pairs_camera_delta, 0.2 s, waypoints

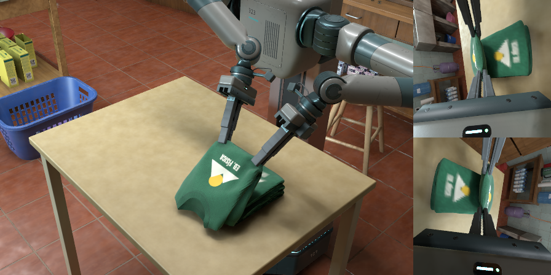R 49 6 1356, -26 96 -9, -57 -23 -79, 6. L 136 61 1280, -65 71 26, 57 23 79, 6. Base. Camera 936, 1 -82 -57

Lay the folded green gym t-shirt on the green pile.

R: position x=+11 y=+5 z=+16 rotation rx=-0.2 ry=-0.4 rz=+0.4 grip=-3 | L: position x=+11 y=+5 z=+16 rotation rx=-1.2 ry=-0.3 rz=+0.8 grip=-1 | base forward=+0 left=-1 turn_left=+0.0
